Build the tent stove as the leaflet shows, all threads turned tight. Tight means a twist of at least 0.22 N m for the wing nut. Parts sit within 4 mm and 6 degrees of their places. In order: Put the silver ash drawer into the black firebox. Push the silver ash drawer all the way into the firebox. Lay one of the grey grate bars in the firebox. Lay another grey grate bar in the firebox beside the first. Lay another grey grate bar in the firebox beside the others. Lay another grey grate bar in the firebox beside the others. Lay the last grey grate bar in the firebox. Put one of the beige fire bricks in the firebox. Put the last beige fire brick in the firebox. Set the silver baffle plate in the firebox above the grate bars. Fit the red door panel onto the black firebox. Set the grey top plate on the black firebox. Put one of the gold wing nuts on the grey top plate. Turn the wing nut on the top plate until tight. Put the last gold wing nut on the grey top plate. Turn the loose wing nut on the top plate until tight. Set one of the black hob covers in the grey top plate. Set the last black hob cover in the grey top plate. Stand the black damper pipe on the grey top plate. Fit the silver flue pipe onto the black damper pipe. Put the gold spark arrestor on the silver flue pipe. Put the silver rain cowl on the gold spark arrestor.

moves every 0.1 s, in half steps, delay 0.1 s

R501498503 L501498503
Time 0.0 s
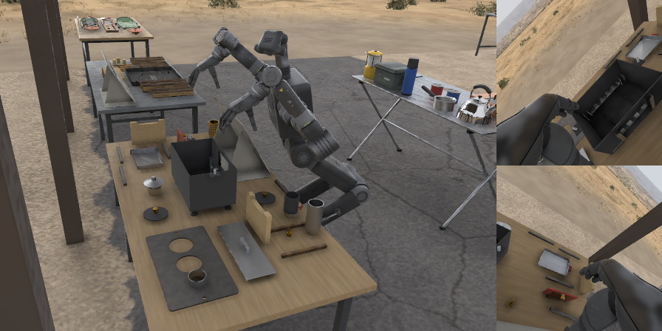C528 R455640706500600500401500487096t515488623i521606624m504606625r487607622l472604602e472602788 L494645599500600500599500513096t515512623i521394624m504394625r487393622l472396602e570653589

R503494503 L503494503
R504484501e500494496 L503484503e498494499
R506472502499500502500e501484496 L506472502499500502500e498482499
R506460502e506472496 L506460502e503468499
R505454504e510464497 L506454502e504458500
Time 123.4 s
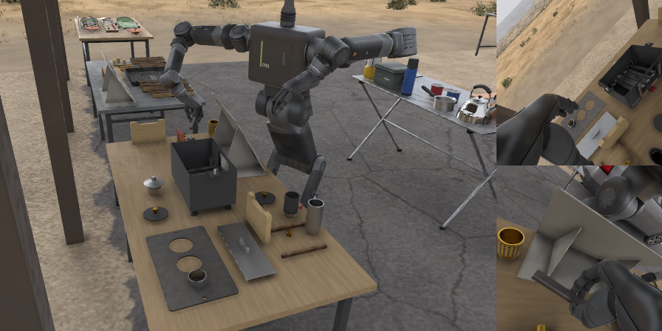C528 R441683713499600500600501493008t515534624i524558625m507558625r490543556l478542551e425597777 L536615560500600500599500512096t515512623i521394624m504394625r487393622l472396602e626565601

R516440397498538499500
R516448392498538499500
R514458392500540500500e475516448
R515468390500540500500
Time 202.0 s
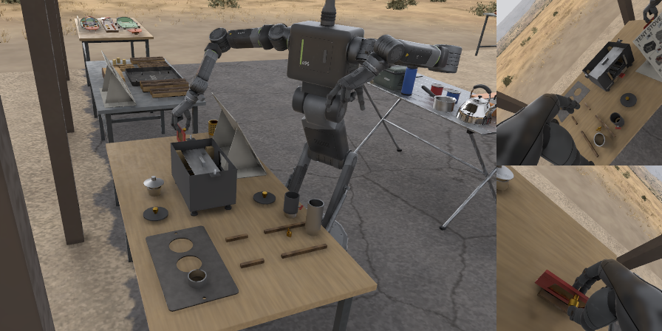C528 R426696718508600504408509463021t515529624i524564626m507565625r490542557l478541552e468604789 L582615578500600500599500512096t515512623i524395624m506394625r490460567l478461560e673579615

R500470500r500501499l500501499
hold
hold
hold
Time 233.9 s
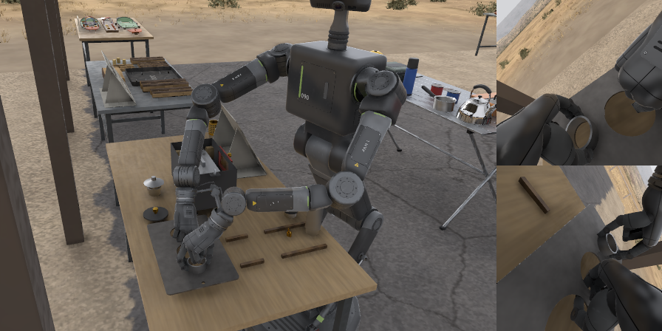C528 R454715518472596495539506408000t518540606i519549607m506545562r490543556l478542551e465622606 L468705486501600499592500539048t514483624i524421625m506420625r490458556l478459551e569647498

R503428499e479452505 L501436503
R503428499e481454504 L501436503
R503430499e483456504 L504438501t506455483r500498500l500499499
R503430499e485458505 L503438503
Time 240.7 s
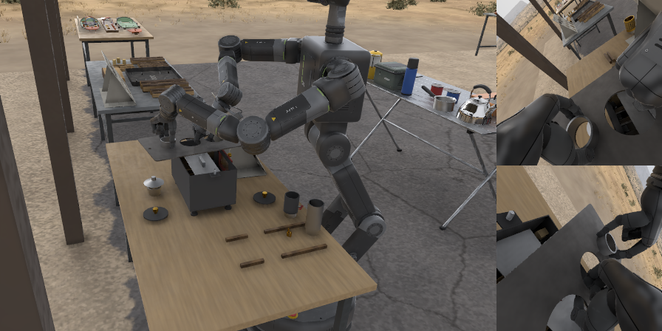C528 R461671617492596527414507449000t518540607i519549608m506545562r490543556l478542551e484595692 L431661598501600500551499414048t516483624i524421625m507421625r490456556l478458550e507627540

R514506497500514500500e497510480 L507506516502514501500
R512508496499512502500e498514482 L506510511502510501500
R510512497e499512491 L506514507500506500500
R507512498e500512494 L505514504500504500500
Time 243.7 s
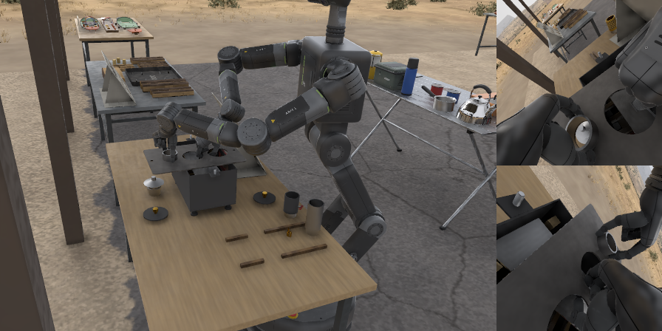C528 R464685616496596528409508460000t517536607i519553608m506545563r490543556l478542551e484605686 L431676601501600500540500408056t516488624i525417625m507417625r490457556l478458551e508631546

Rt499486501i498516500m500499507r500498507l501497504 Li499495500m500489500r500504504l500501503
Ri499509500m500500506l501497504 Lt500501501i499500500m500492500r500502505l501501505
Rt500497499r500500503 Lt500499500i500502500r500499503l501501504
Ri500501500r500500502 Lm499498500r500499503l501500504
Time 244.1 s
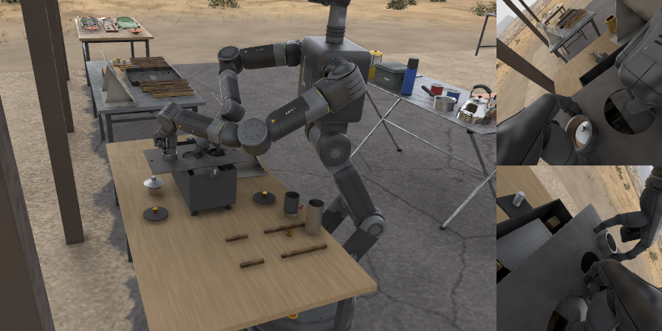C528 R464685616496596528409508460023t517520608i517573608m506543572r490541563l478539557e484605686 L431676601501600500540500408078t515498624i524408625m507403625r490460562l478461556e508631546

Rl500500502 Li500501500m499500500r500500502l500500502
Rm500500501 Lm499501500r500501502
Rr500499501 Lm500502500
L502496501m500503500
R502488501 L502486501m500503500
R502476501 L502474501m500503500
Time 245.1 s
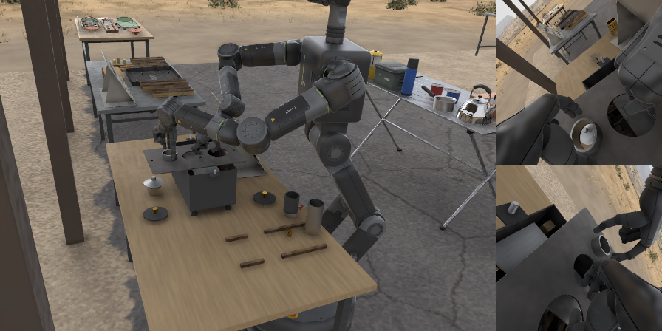C528 R464679616496596528409508460023t517520606i516574608m506543574r490540566l478538559e483602686 L431671601501600500540500408074t515497624i524409625m507407625r490459566l478461559e507629545

R500458500 L502458501
R502466501 L502466501
R502480501 L503478499
R503490499
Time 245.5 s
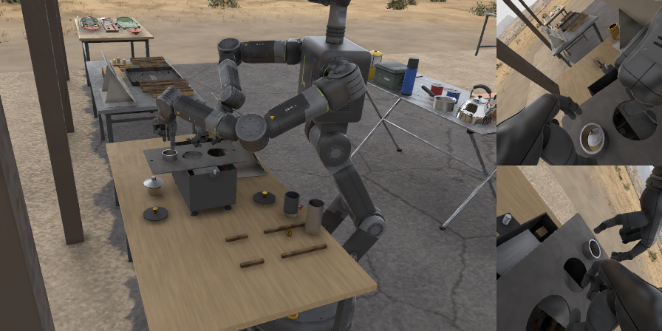C528 R464672616496596528409508460023t517520606i516574608m506543574r490540566l478538559e483597688 L431663601501600500540500408072t515497624i524409625m506410625r490459566l478461559e506626544

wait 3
R502498501
hold
Rt500498504i500503506m500500504
Rt502490513i501513514m499505522
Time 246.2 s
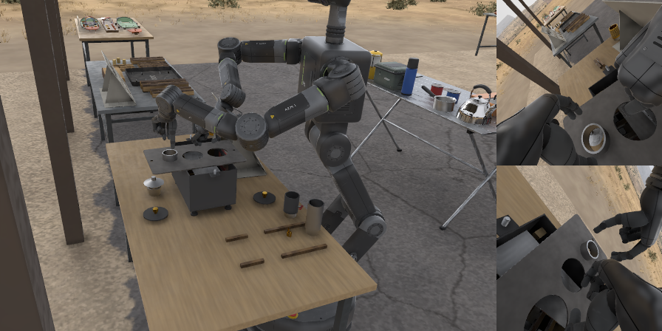C528 R464671616496596528409508460023t517520607i516574608m506543575r490540566l478538559e483597688 L431662601501600500540500408072t515497624i524409625m506410625r490459566l478461559e506626543

Rt500479517i503524516m498529544 L502498501
Rt499473511i506525509m498554543
Rt500480503i506513502m499551524
Rt498489499i504506499m503534505
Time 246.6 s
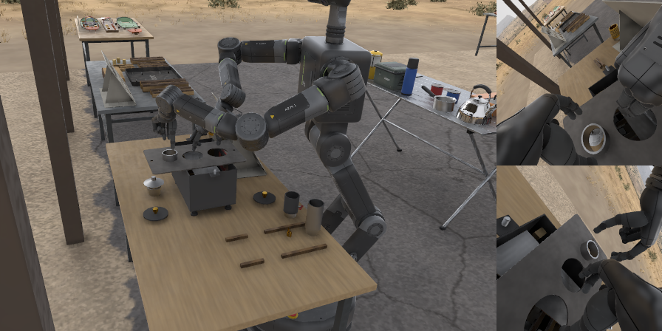C528 R464671616496596528409508460083t517495624i521603625m504583624r490540566l478538559e483597688 L431662601501600500540500408072t515497624i524409625m506410625r490459566l478461559e506626543

Rm502515499
hold
hold
hold
hold
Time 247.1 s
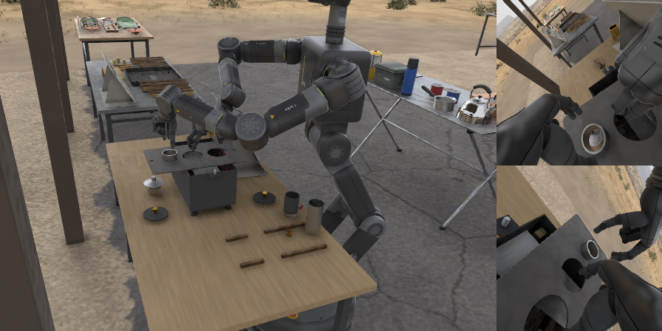C528 R464671616496596528409508460096t515488623i523606624m506606625r490540566l478538559e483597688 L431662601501600500540500408072t515497624i524409625m506410625r490459566l478461559e505626543

Lt500501500i500499500m500503500
Lt500505501i497494501m499518493
Lt500511500i494489500m499540474
Lt500513499i493488498m500540458
Lt500510498m500523464
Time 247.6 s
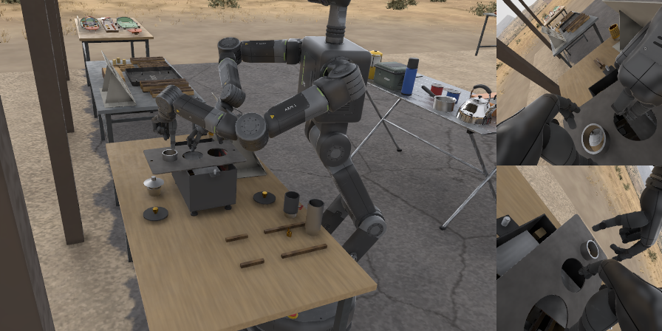C528 R464671616496596528409508460096t515488623i523606624m506606625r490540566l478538559e483597688 L431662601501600500540500408069t515505625i519399626m505443607r490459566l478461559e506626543

Lm501507478
Li499497499
Lm501500495
hold
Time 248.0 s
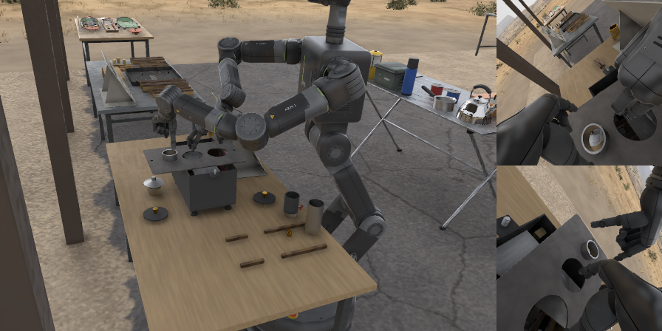C528 R464671616496596528409508460096t515488623i523606624m506606625r490540566l478538559e483597688 L431662601501600500540500408072t515512623i516396624m506456576r490459566l478461559e506626543

hold
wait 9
R491486495496488499500t500506502i500498501m500497501 L520488465500494500500
R477474487494476498500t500512501i500493501m500491500 L538478429500486500500e532512422
R462466481493468495500t500514501i500489501m500487500 L552472400500482500500
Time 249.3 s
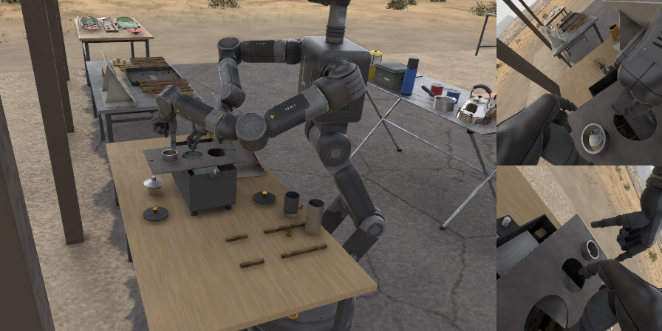C528 R463670616496596528410508458096t515489623i523605625m506606625r490540566l478538559e483596688 L432661600501600500540500409073t515513623i516394624m507456574r490459566l478461559e506626542

R454468474491466495500i500488500m500488500 L556470395500482500500
R443472471492464493500t500509501i500494501m500495501r500500499l501501499e502480511 L556470393500482500500
R432476469492462493500t500501500i501500500m500498500r500501500l501501500e499484497 L556470393500480500500
R430484471491462495500t500504500i500499500m500498500e497490490 L555470397500480500500
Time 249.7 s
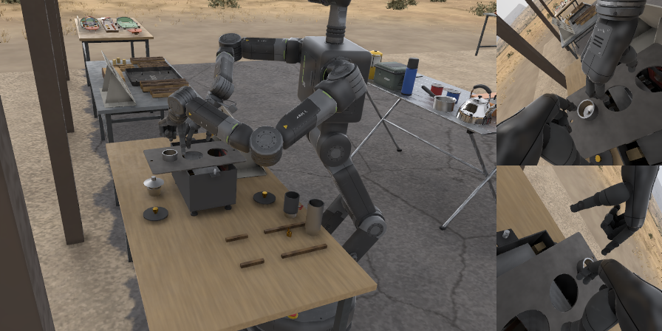C528 R455665611494597522422509438072t515504625i523592626m506592625r490540566l479539559e483592691 L442656579500600500552500414073t515513623i516394624m507456574r490459566l478461559e517629522

R434492472490462494500t501518499i500491500m500490499r500500499l500500499 L556470395501480498500
R442496478491464495500t500498499i500501499m500499500r500500501l500500501 L556468395500482500500
R452498481491464495500i500501499r500500501l500500501 L556468395500482500500
R462500487491464495500 L555470397498482499500
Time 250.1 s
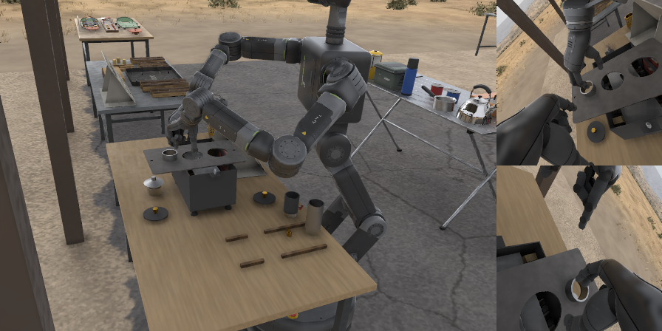C528 R441663605494599515440509420057t516515625i524587626m506586625r490540565l479539559e483592689 L453650559500600500563500422073t515513623i516394624m507456574r490459566l478461559e531628506

R469498492491462495500t500495500 L554470399500482500500
R474498496491462495500 L554470399500482500500
R479500498491462495500 L554470399500482500500
R483498500491462495500 L551472402498482499500
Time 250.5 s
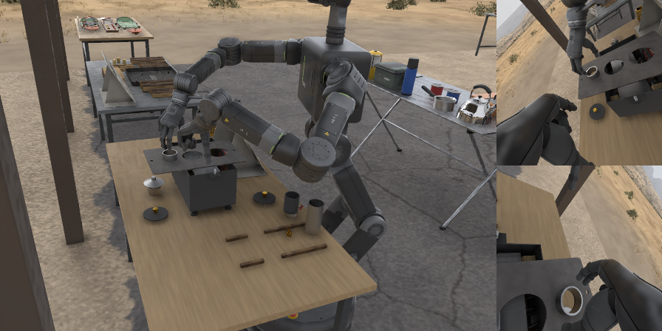C528 R434663602496600509462506408072t515503624i524590625m506590625r490541566l479539560e483597686 L463645539499600500572501430073t515513623i516394624m507456574r490459566l478461559e547623494

R487496499491462495500 L545474417498484499500
R491496501491464495500 L528482449
R493498502493468495500
R497498503494480498500 L502498501
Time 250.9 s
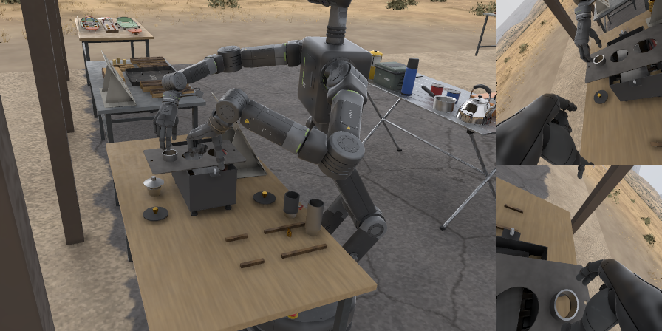C528 R431663601499600502486502401072t515503624i524590625m506590625r490541566l479539560e483604682 L472640522499600500579501438073t515513623i516394624m507456574r490459566l478461559e561615487

hold
hold
hold
hold
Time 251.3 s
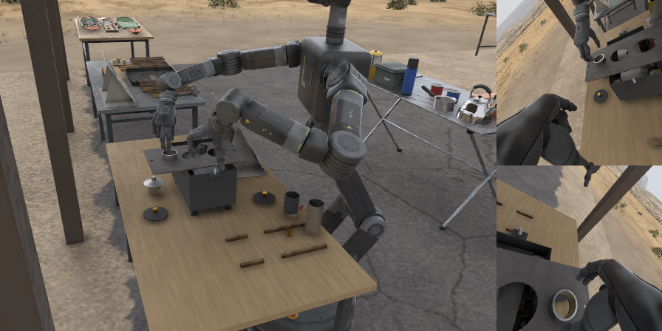C528 R431663601500600500494500400072t515503624i524590625m506590625r490541566l479539560e483605680 L472641522500600500578500438073t515513623i516394624m507456574r490459566l478461559e561615487

hold
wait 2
L503498503
hold
hold
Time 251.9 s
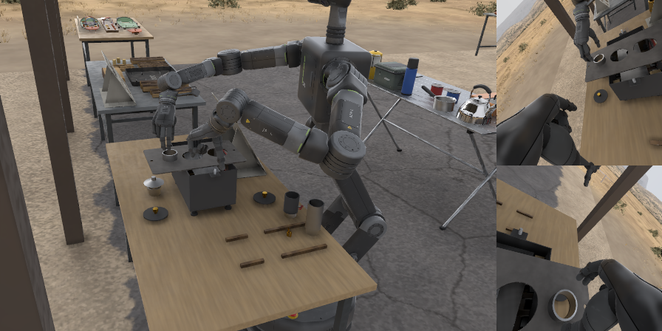C528 R431663601500600500494500400072t515503624i524590625m506590625r490541566l479539560e483605680 L472641522500600500578500438073t515513623i516394624m507456574r490459566l478461559e561615487

hold
L498510538500492500500t500493502i499503501
L494522575500484500500t500487502i499508502
L492532604500480500500t500485500i500511501
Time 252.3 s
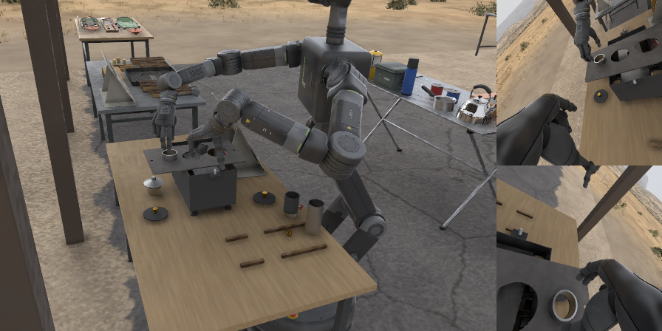C528 R431663601500600500494500400072t515503624i524590625m506590625r490541566l479539560e483605680 L472642526500600500580500440068t515509624i515396624m507456574r490459566l478461559e560616487

L491532610500478500500t500489497i500512500
L493534613500476500500t500492493i500511494
L493534613502476501500t500490486i500512486
L491532610502476501500t501490486i501511484
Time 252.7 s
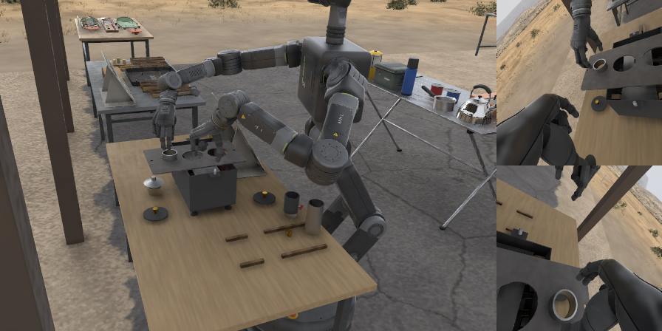C528 R431663601500600500494500400072t515503624i524590625m506590625r490541566l479539560e483605680 L470649546500600500588500453043t515492620i515414622m507456574r490459566l478461559e553624492

L491532612500478500500t501490489i501510489
L491534612500478500500t500497498i500502500
L492534615500478500500t501487496i502511496m500500497r500500498l501499498
L493534613499476502500t500496498i501505497m499500500r500501500l501500500
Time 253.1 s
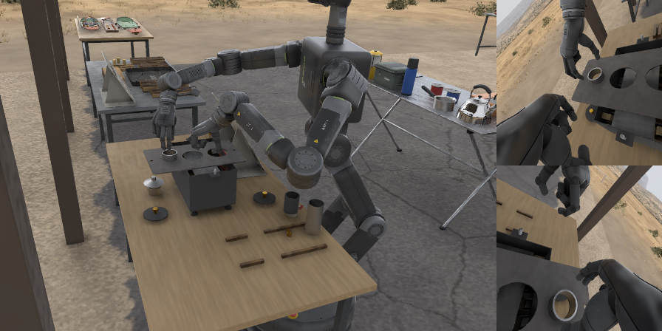C528 R431663601500600500494500400072t515503624i524590625m506590625r490541566l479539560e483605680 L467656568500600500594500467027t516482608i516424610m507456574r490459566l479461559e541634503

L491532610499476502500t501488496i502512494m500500498r500500499l500500499
L491534610500476500500t500504500i499496501m500500502r500500501l500500501
L491534610500478500500t500505501
L491534610500478500500
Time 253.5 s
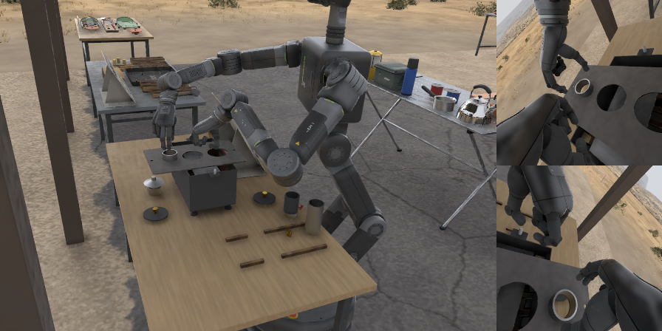C528 R431663601500600500494500400072t515503624i524590625m506590625r490541566l479539560e483605680 L465663589500600500598500483017t517475605i517431606m506456574r490460565l479461559e530644521

L493536611499478502500t500503501e466522605
L492532602499478502500
L495526586499482502500
L498516555500488500500
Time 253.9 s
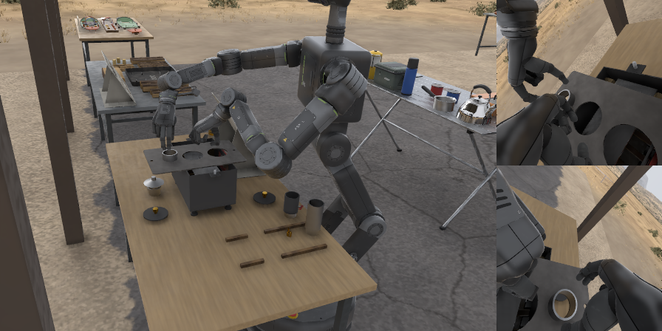C528 R431663601500600500494500400072t515503624i524590625m506590625r490541566l479539560e483605680 L463670610500600500600500497023t517479606i517427607m506456575r490460566l479461559e523648541

hold
hold
hold
hold
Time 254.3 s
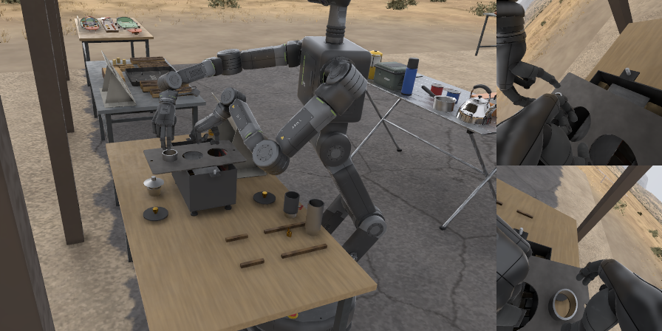C528 R431663601500600500494500400072t515503624i524590625m506590625r490541566l479539560e483605680 L462671615500600500600500501023t517480606i517427607m506456575r490460566l479461559e522649548

hold
hold
L501498498
hold
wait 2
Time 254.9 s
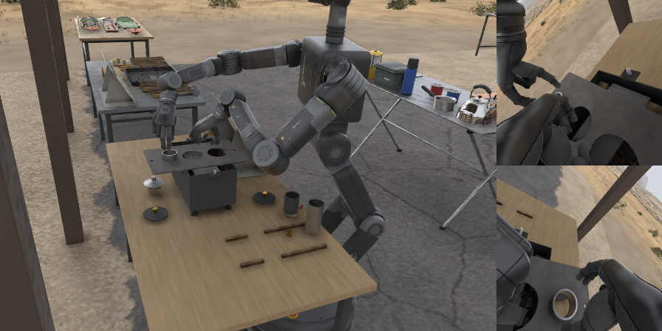C528 R431663601500600500494500400072t515503624i524590625m506590625r490541566l479539560e483605680 L462671614500600500600500501023t517480606i517427607m506456575r490460566l479461559e522650548

R502510501 L503512499
R502524501501498498500 L504526500
R504536501 L505536498500502500500
R502536501e502514488 L504536500
